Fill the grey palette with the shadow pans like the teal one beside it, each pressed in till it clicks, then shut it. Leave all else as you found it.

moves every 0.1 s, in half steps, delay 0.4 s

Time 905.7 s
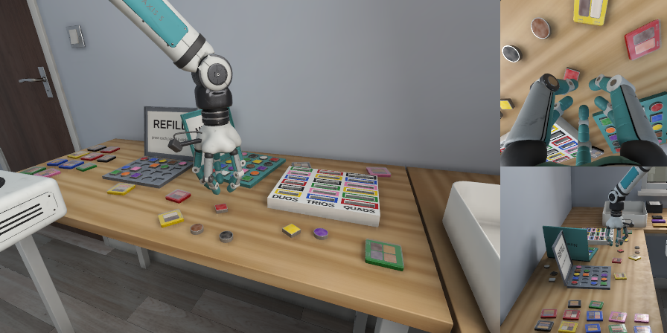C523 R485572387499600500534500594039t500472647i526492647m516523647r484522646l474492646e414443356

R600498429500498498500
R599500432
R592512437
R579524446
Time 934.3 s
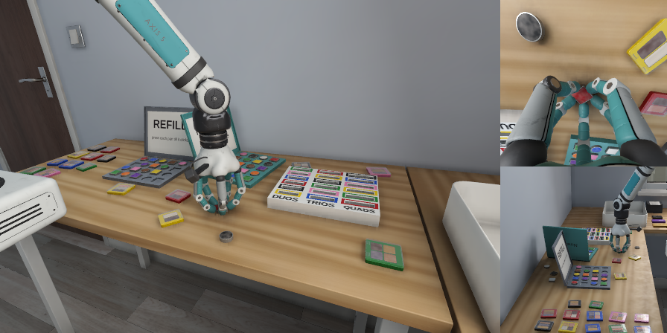C523 R478582384500600500473500596027t500477646i520493646m512517646r488517646l479493646e416444357

R413484568500532500500
R408494573500534500500
R407498575500534500500
R405498576502534502500
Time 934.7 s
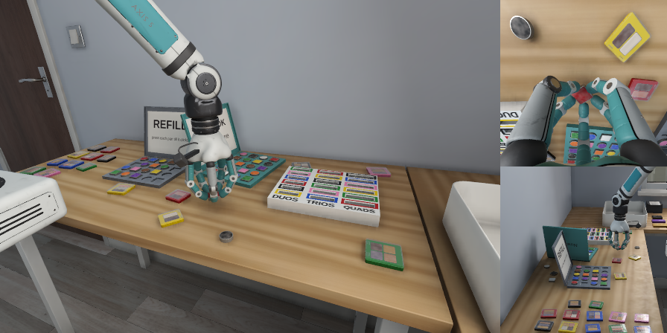C523 R470574391500600500484500599027t500477646i520493646m512517646r488517646l479493646e407440357

R404500574502534502500
R408500573502534502500
R412504570502532502500
R419512565500530502500
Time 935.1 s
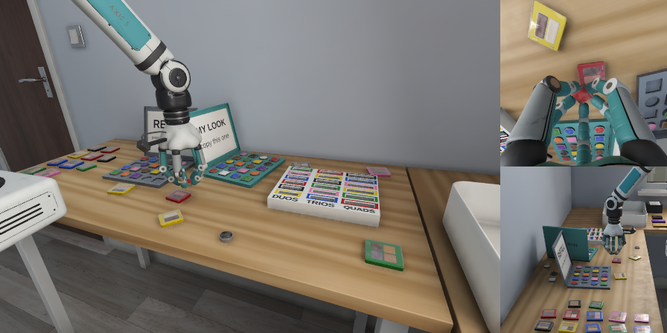C523 R450574407500600499510501600027t500477646i520493646m512516646r488517646l479493646e398438360

R443522544500522502500
R472526524m498495498r501496499l506501498
R491518508502504502500
hold
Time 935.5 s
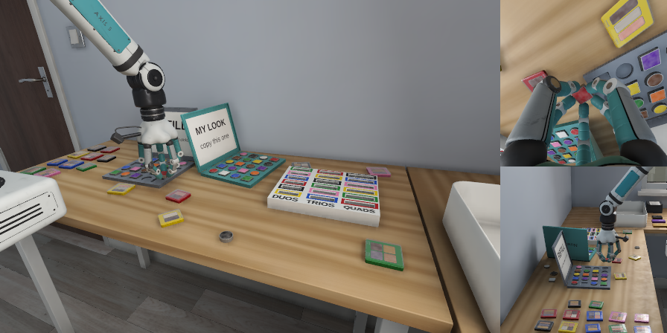C523 R431575422500600499533500594027t500477646i520493646m512516646r488517646l479493646e393438365

hold
hold
hold
hold
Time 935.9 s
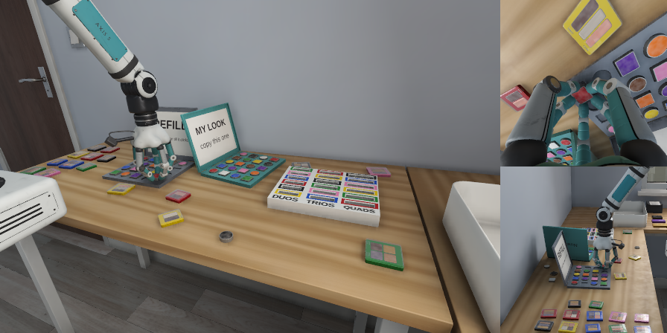C523 R427579426500600500538500593027t500477646i520493646m512517646r488517646l479493646e393439368

R502498498
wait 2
R502500498
hold
Ri496501498m499497498r501497498l505500498
R502502498500496500500t500501499i499500499m500499499r500499499l502500499
R502506498t500499500i501500500m500501500r500501500l499500500
R502504498500496500500r499501500
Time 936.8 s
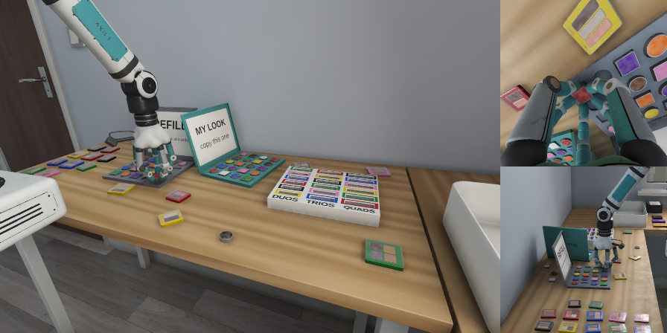C523 R427579426500600500538500593027t500477646i520493646m512517646r488517646l479493646e393439368

Rt500499500m501501500l499500500
R500496498t500499500i501500500r499501500l499500500
R500494498t500497500i503499500m502502500r498502500l497499500
R500488498m502502500r498503500
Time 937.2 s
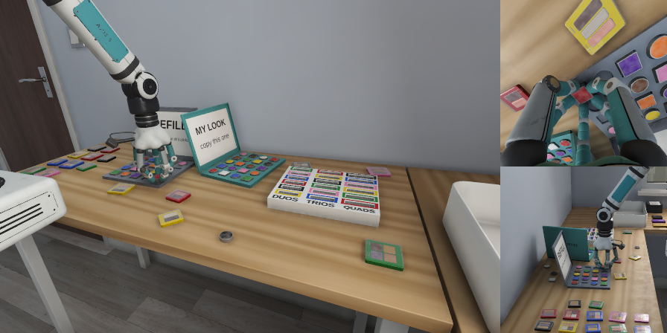C523 R427580425500600500536500593029t500475646i521493646m513518646r487518646l478493647e394439369

R503484495i504499500m503503500r498503500l497499500
R515474481i503499500m502503500
R529468462
R552476435500502500500r499501500l499500500
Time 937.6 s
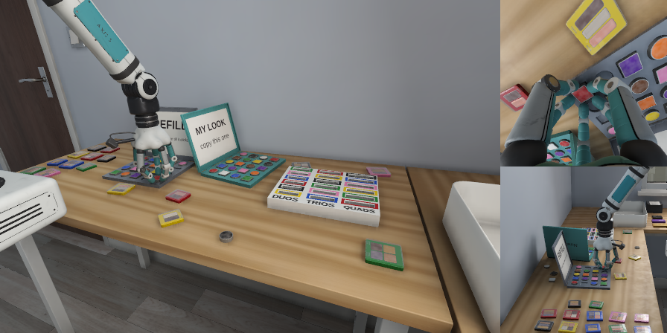C523 R427579425500600500535500594033t500473646i523492646m514519646r486519646l477492647e393439368

R572490410
R580498401
R582498398
R582498398500502498500
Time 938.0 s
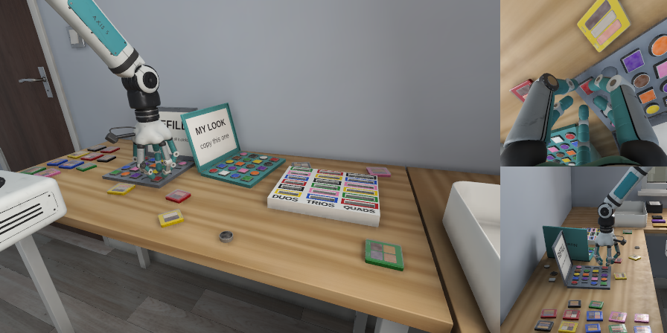C523 R432574420500600500535500594038t500472646i526492646m516522646r484522646l474492647e392437361

R582500398
R582500398
R582500398
R582500398
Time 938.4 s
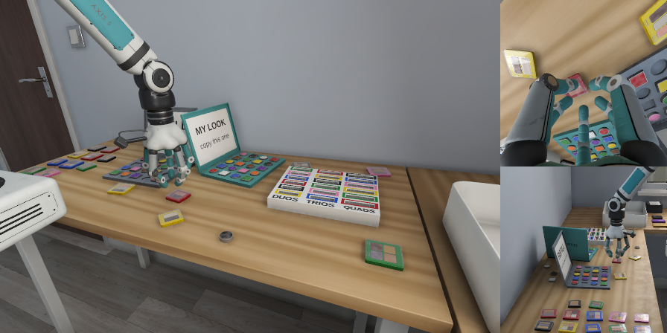C523 R449573399499600501536500593039t500472646i526491646m516522646r484522646l474492647e396436355

R582500400498502498500
R579506403
R573514412
R549526439
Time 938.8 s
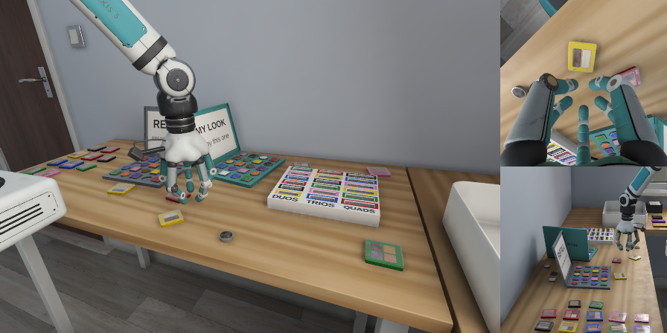C523 R466573378499600501537499593039t500472646i526491646m516522646r484522646l474492647e403437350

R524532469
R508522488
hold
hold
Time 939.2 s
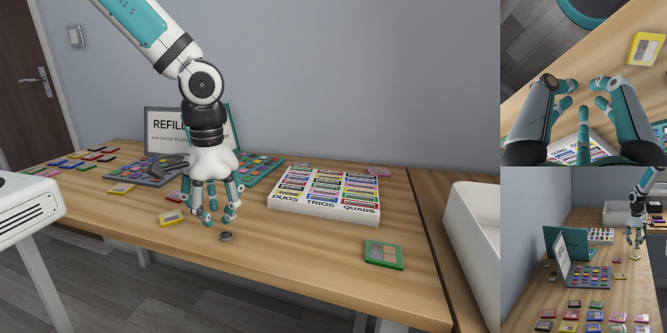C523 R482575359500600501538499593039t500472646i526491646m516522646r484522646l474492647e413441346

hold
hold
hold
R498498502
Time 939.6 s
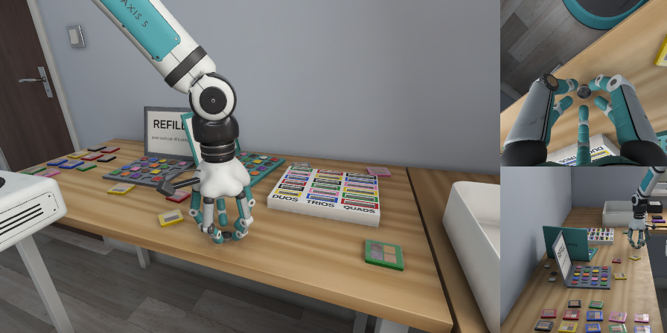C523 R484579356500600500537500593039t500472646i526491646m516522646r484522646l474492647e415442346

hold
hold
hold
R498508500t500503500i497501500m498498500r501498500l503501500
R498516502t500505500i496502500m497497500r502497500l505501500
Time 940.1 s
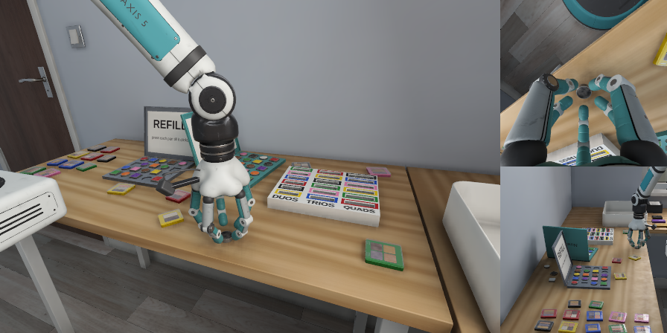C523 R484579356500600500538500593039t500472646i526491646m516522646r484522646l474492647e415442346

R498520502i496502500m498497500l505502500
R500518500t500505500i495502500m498496500r503497500l505502500
R498512500t500505500i495501500m498496500r503497500l505502500
R498508500t500504500m497496500r502497500l505502500
Rt500505500i495501500m497496500r502496500l502501500
